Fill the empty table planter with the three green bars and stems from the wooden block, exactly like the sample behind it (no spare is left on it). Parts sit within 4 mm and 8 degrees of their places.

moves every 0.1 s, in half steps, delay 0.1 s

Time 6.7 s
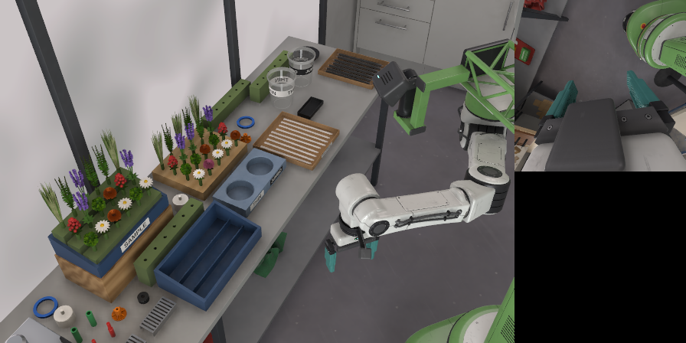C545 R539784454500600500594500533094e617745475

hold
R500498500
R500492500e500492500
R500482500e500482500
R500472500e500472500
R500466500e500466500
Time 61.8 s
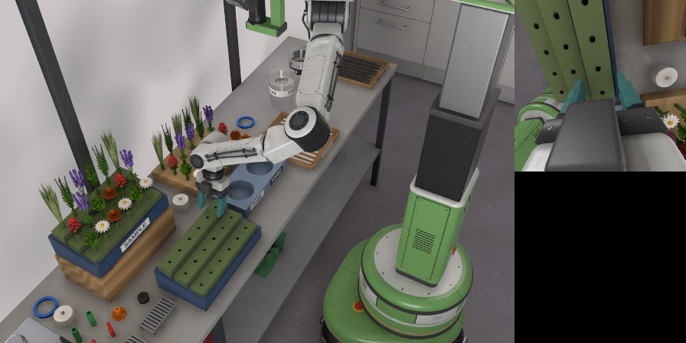C545 R444833544487597479414500551060e517738525

R463460534498522500500
R451472546498530500500
R441480553498536502494
R441482555498538502500e443486514
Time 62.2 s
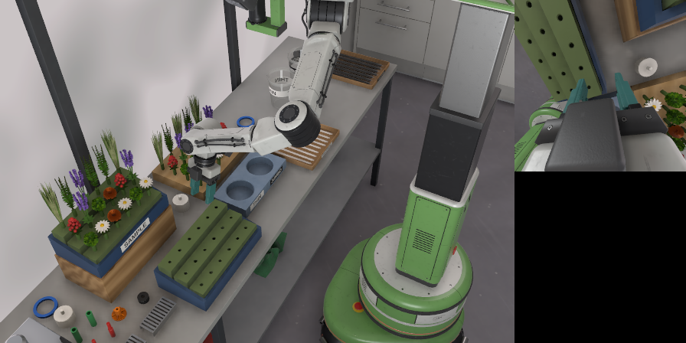C545 R435826552484597481424500565049e511733525

R448480558498536502500e445486516
R454480559498536502500e451486515
R462482558498536502500e459488514
R468484558500536502500e461488514
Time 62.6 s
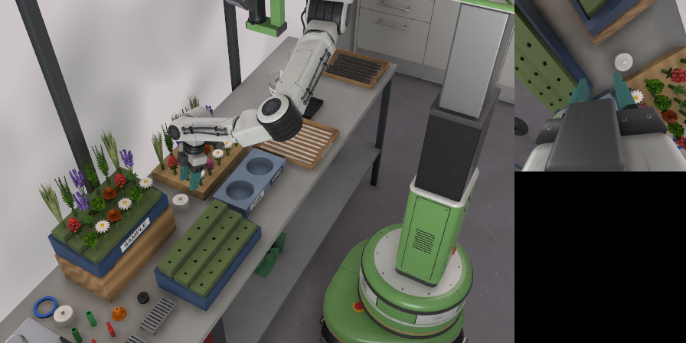C545 R425822564478596485444500583048e500730528

R472484559500536502500
R476484561500536502500
R481484562498536504500
R487484564498536504500
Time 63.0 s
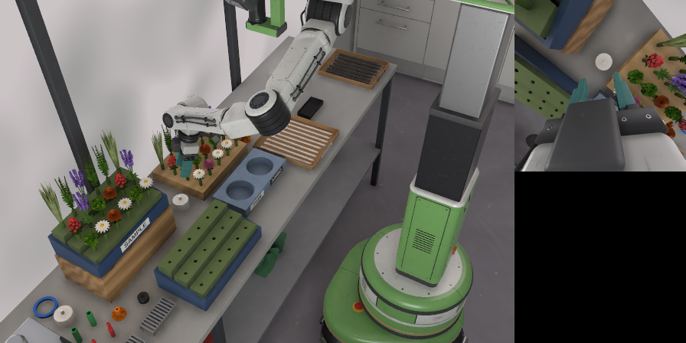C545 R419819576473596491467500595048e492728531

R493484563500536502500
R499484564500536502500e475488513
R505484564500536502500e475486513
R509486567500536502500e475486513
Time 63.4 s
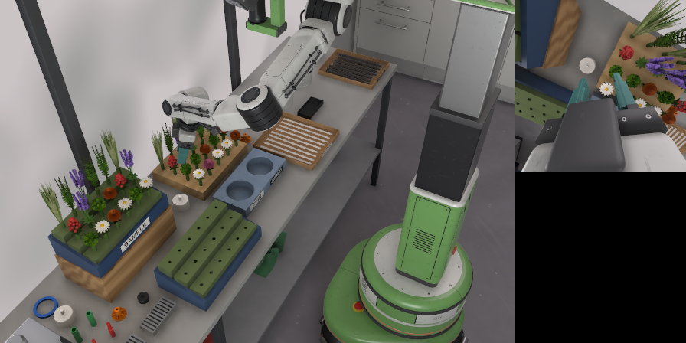C545 R418816590470595498493500600048e487726534

R513486567500536502500e479488510
R519486566500536504500e481488510
R526486570500536504500
R532486571500536502500
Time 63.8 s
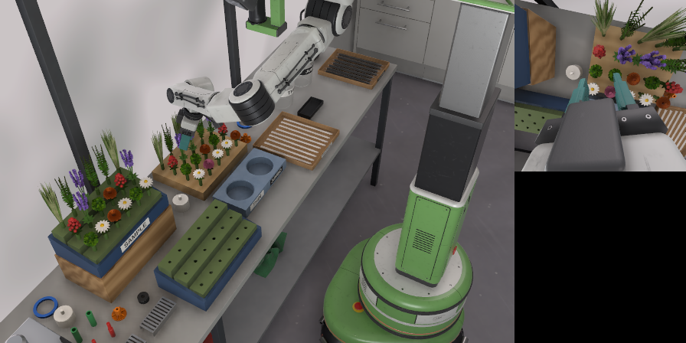C545 R421813604468595506519500598048e482723536

R538488572502536502500
R540488570502536502500
R535490561500530502500
R527492547500524502500e479490514
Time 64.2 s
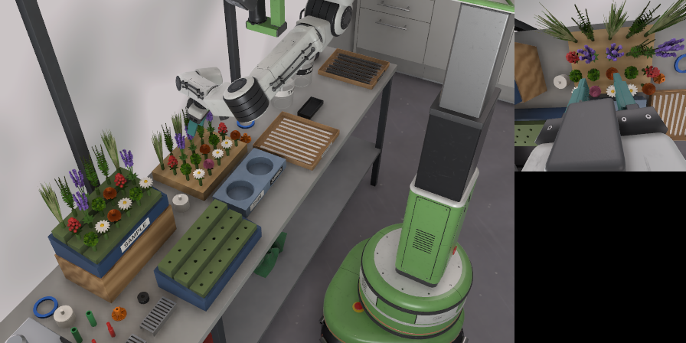C545 R428811617469594514541500591048e478723539

R517496526500514500500e489494507
Re496498502
hold
hold
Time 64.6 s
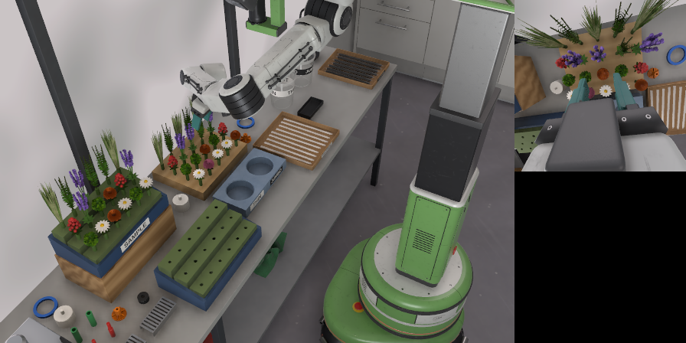C545 R432810623471594517551500586048e476722541

R500522500
R500546500
R500564502
R500572500
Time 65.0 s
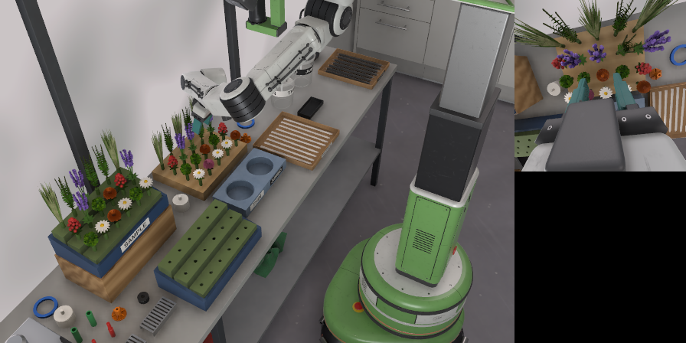C545 R432816623471594517551500586048e476725542

R502578500e504544516
R502578500e502542518
R500570500
R500560500500500500497
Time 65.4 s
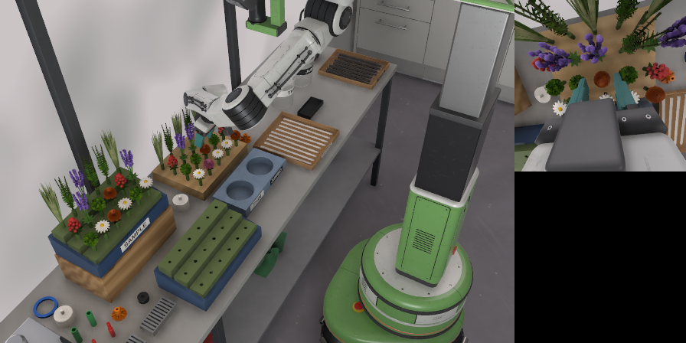C545 R432832623471594517551500586048e477735546

R502548500
R500536500
R500518500500500500497
hold
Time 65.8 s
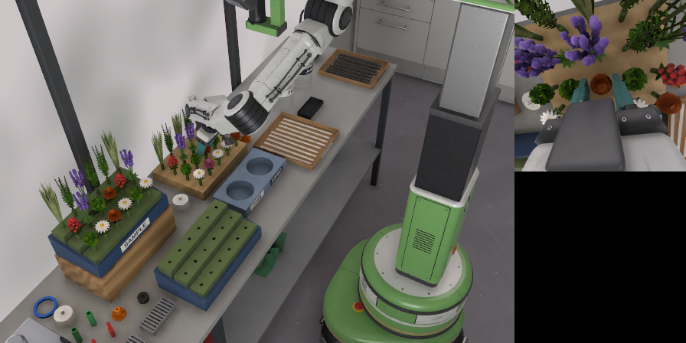C545 R432841623471594517551500586042e477741549

R502500500500500500497
hold
R500500500500500500497
hold
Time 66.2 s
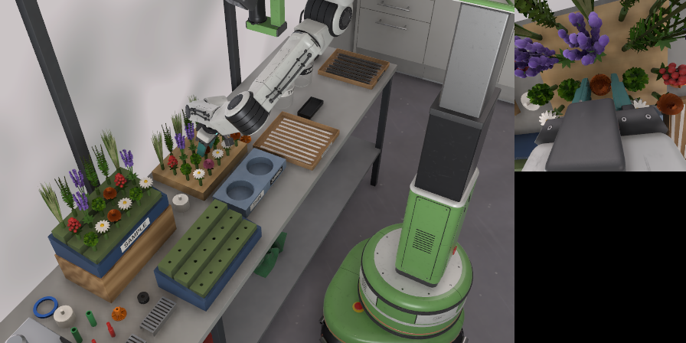C545 R432841623471594517551500586038e478742549

hold
R500500500500500500497
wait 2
R500500500500500500497
hold
R500484500
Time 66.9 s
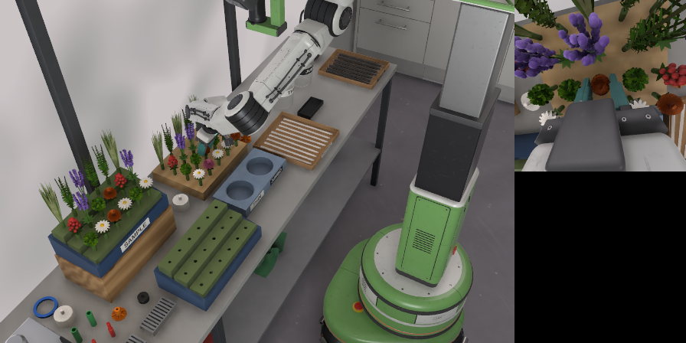C545 R432841623471594517551500586034e478742549

R500458500
R502430498500500500497
R501408494e495440472
R504400479500494500500e506432461
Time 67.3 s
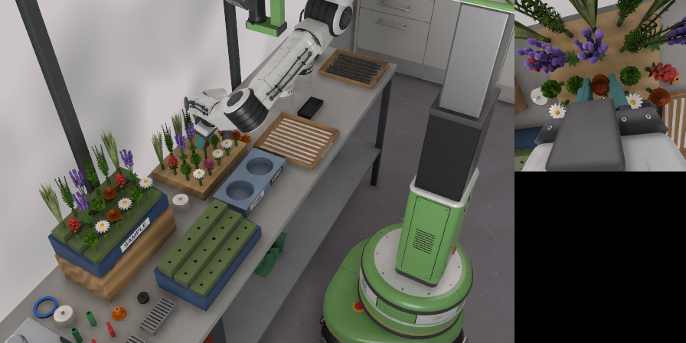C545 R432831623471594517551500586032e477737546

R507404455500482500500e525438453
R514420428500472500500e548446443
R516436410500466500500e566456439
R521458397500464500500e578464439
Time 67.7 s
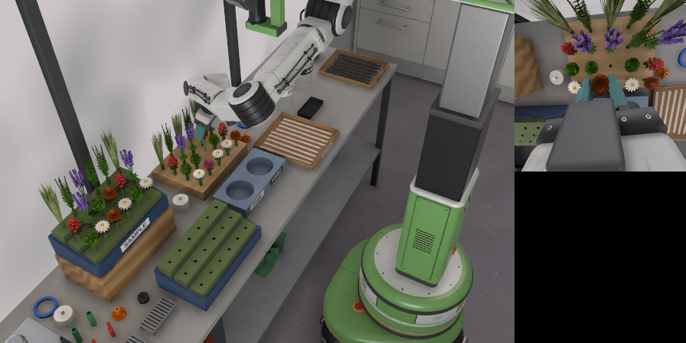C545 R434813612468594513538500592032e482725537

R524480389500464500500e585476447
R526498385500464500500e589484452
R528510384500464500500e588490460
R528512384500466500500e587488467
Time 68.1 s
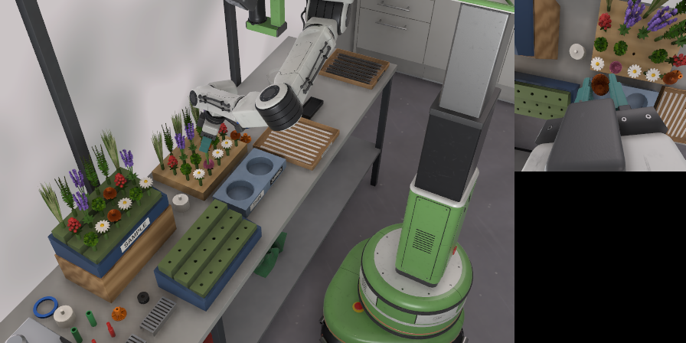C545 R439809589466594505513500599032e499719525

R530510384500468500500e586488473
R528504384500470500500e582478475
R528502384500472500500
R526500383500474500500
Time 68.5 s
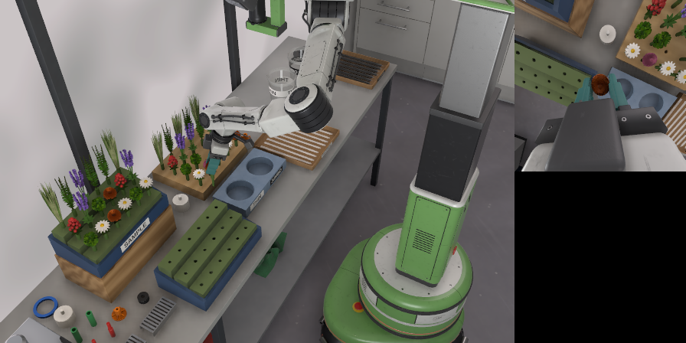C545 R445811565466594497490500600032e517716519

R524502383500476500500
R519502381498478500500
R515508382498480500500
R511512382500482500500e528492499
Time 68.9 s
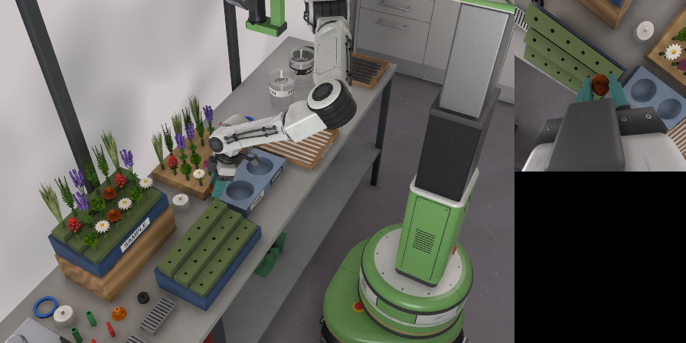C545 R449811543467594492475500597032e531712517

R508518385500484500500e520500500
R504522385500486500500e512510501
R500528387500488500500
R496532402500490500500
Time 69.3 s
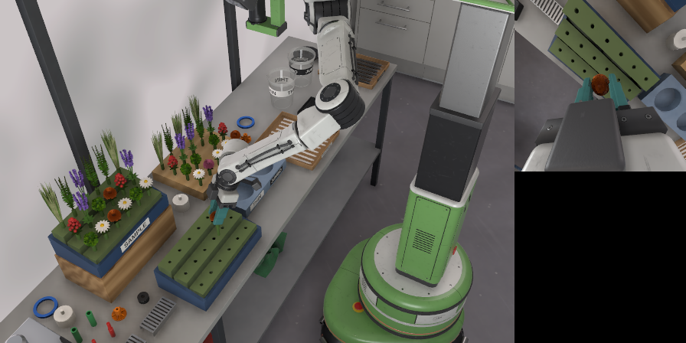C545 R450816516468594488463500593032e536712517

R497540432500492500500
R498534464
R499518486
hold
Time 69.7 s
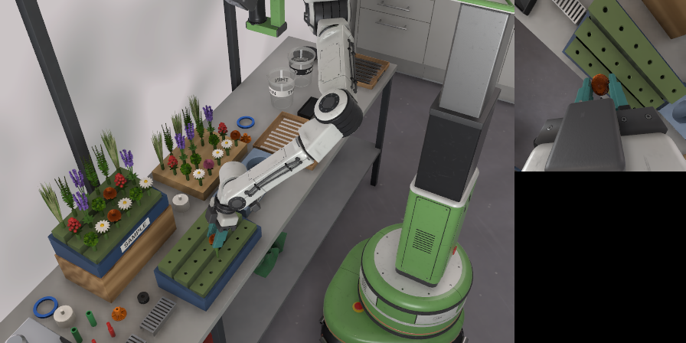C545 R450823503469594487459500591032e535720518

hold
hold
R502500502
R506504501
R508508503
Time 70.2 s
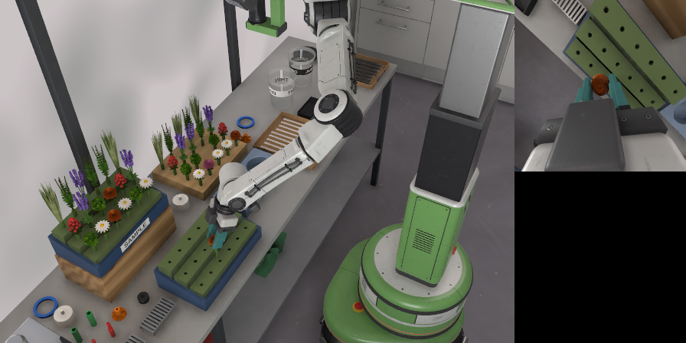C545 R450823503469594486459500591032e535720518

R506508503
R504508502
R502510500
R502512500
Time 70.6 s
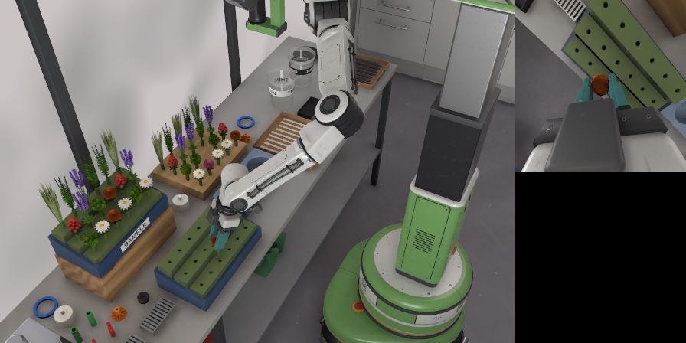C545 R451825504469594486459500591032e536721518

R500512502
R500510500
R500510500
R500510500
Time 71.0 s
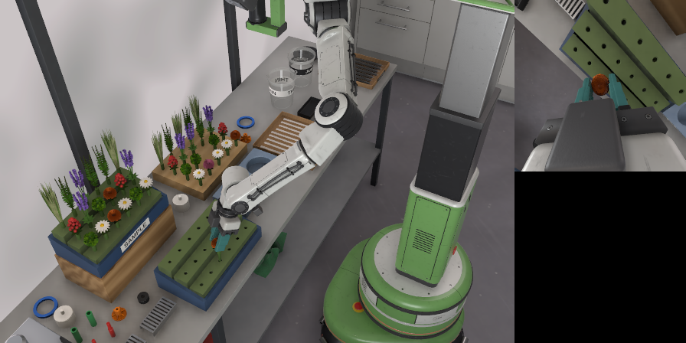C545 R451827504469594486459500591032e536723519

R500510500
R500510500e492502501
R500510500
R500510500
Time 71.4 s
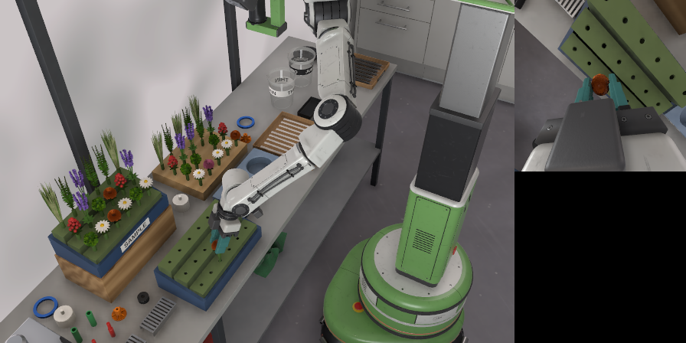C545 R451830504469594486459500591032e535724519

R500512502
R500512500
R500512500
R500510500
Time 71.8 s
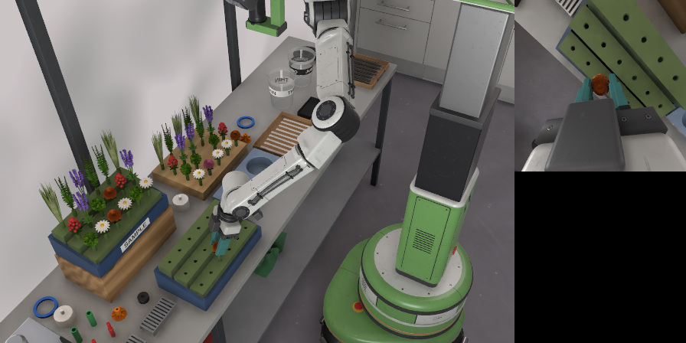C545 R451832504469594486459500591032e534726519

R500510500
R500510500
R500510500
R500508500500500500513
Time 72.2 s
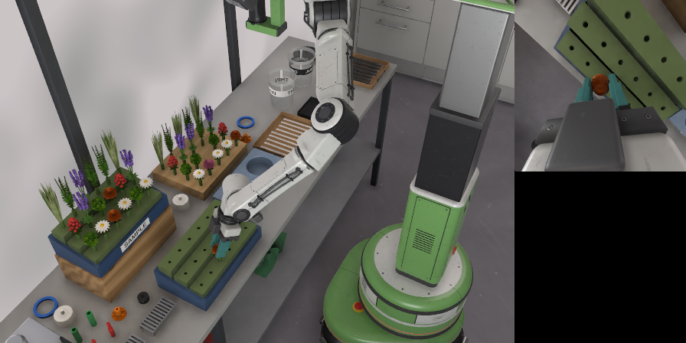C545 R451834504469594486459500591032e534728520

hold
hold
hold
hold
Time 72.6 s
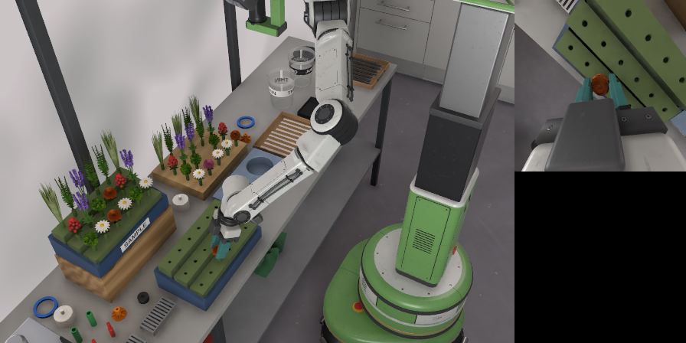C545 R451835504469594486459500591032e534729520

hold
hold
hold
hold
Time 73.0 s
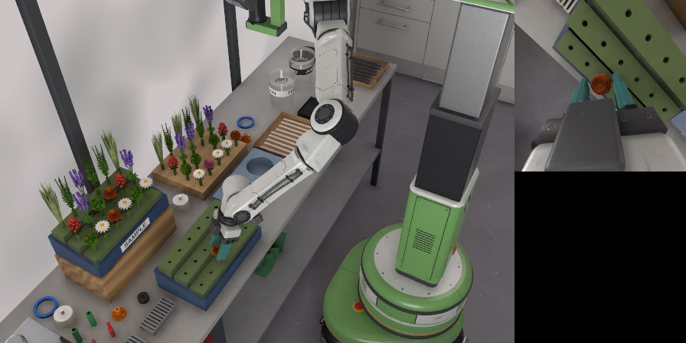C545 R451835504469594486459500591045e534729520

hold
hold
R500474502
R498450502500500500506
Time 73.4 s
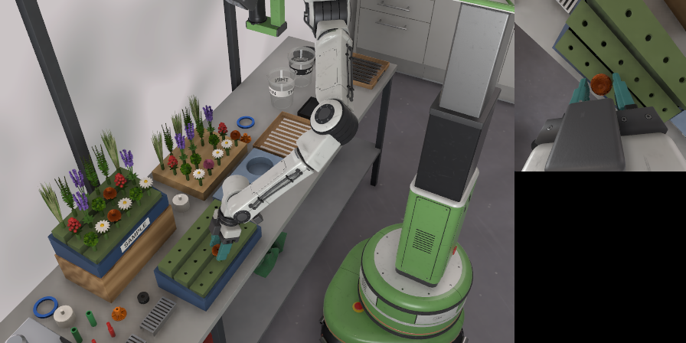C545 R451835504469594486459500591045e534729520

R489436509500506500500e503450488
R476442523500512500500
R456456543500522500500
R440474559500532500500
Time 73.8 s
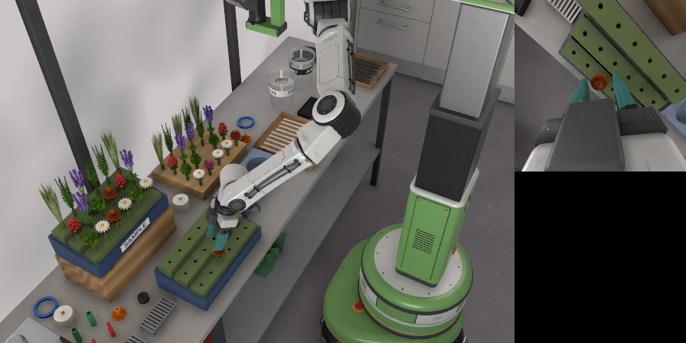C545 R449824506468594487463500593049e534720518

R433484568500536500500
R435484569500538500500e450502505
R441484571500538500500e450496505
R445484570500538500500
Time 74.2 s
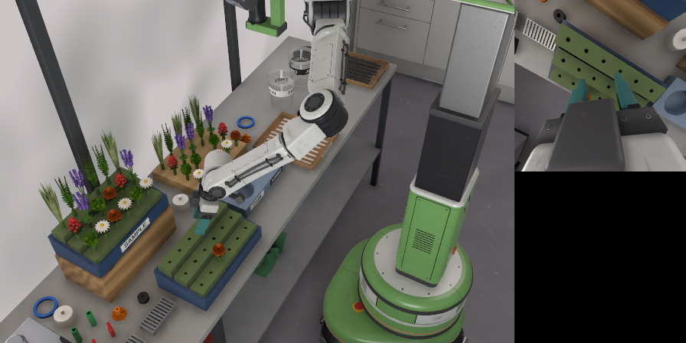C545 R436820519466594495486500599051e525720519

R450486574500538500500
R454484573500536500500
R460484575500536502500
R464484576502538500500e461500510
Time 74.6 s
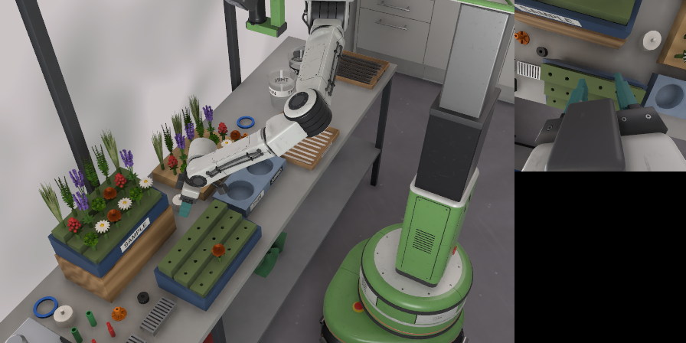C545 R425817534466594504513500599051e516720520

R470484580502538500500e461496510
R474486579500538500500
R480490581500536500500
R484494580500536500500
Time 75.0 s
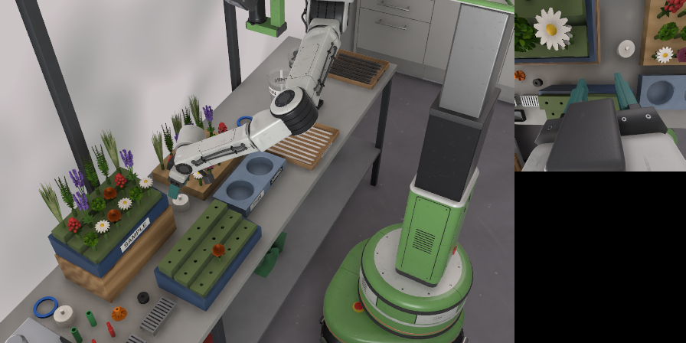C545 R419814548468594513536500593051e508720522

R488496580500538500500
R493496581500538500500e465506516
R497498585500536500500e465502516
R501500586500536500500e464504518
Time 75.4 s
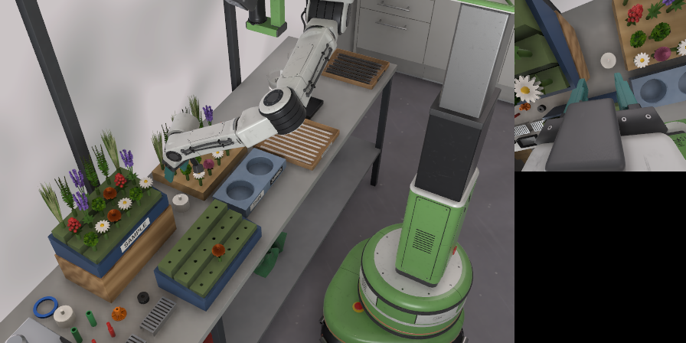C545 R416812567474594521563500578051e501722526

R507502588500538500500e468508518
R511502587502538500500e466508520
R518502589500538500500e466506520
R522502590500536500500e464506522
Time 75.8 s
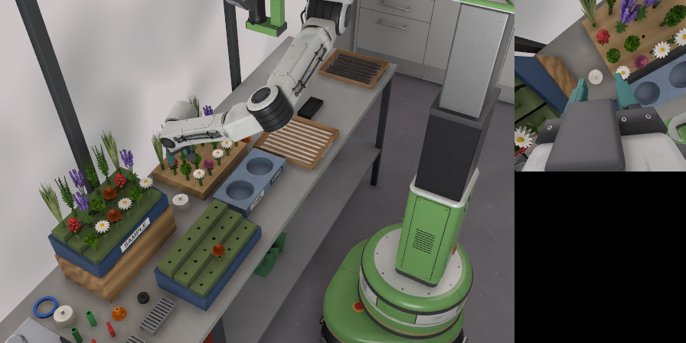C545 R417813585480594528581500558051e493723529

R526502592500536500500e464508524
R529502587500536500500e464504524
R526500574500532500500e468506524
R520500556502524500500e478502516
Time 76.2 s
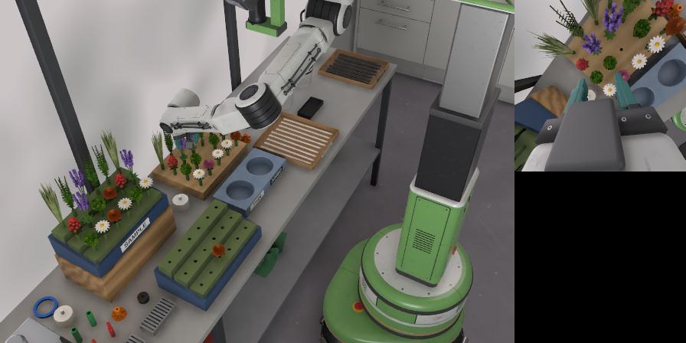C545 R422813601487594531592500538051e485724534

R511500531502512500500e485502512
hold
R500498500
hold
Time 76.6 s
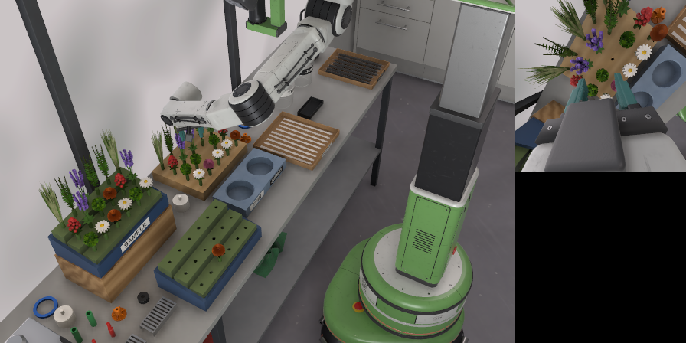C545 R425814611492594533597500525051e482725537

hold
R500520500
R500540500
R500558502
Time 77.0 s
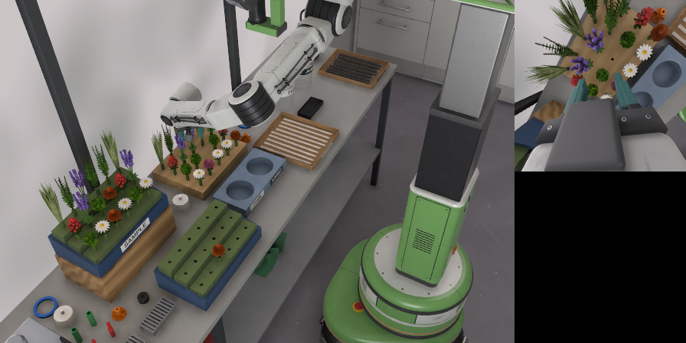C545 R425815611492594534597500525051e482725537

R500566500
R502572500e498544520
R500570500
R500564500
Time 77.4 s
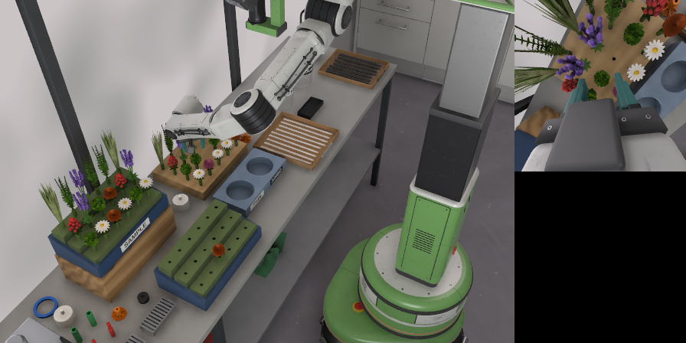C545 R425828611492594534597500525051e482735540

R500554500500500500497
R502542500
R502530500
R500516500
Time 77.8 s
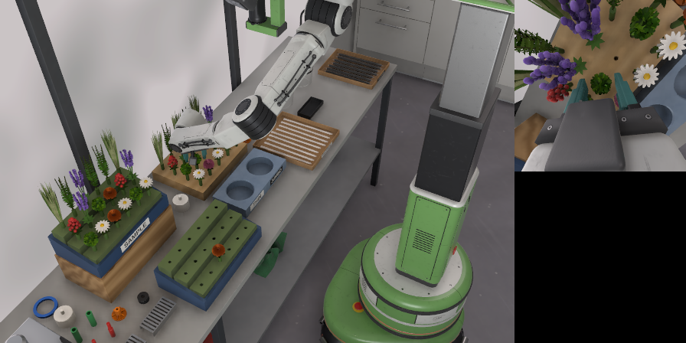C545 R425840611492594534597499525051e483743544

R500506500498500502497
hold
R500498500500500500497
R500498500
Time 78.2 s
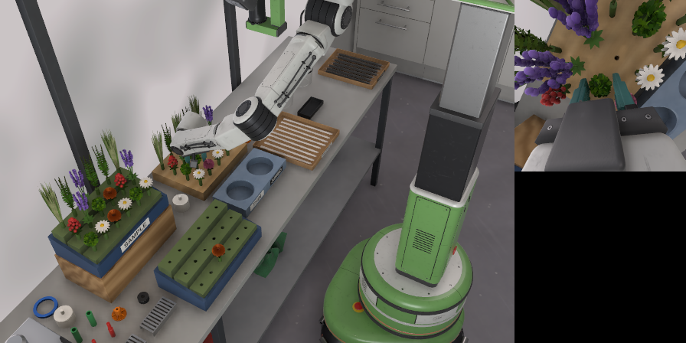C545 R425842611491594533597500525045e483744545

R500500500500500500497
hold
hold
R500500500500500500497
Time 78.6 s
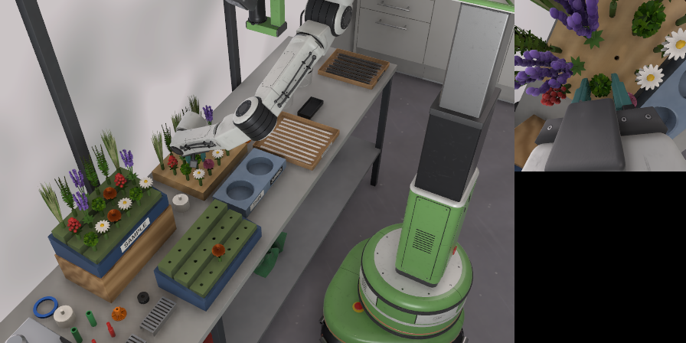C545 R425842611491594533597500525039e483744545

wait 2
R500474500
R500446500500500500497e494460481
R500420496e495442472
R503408488500498500500e502432466
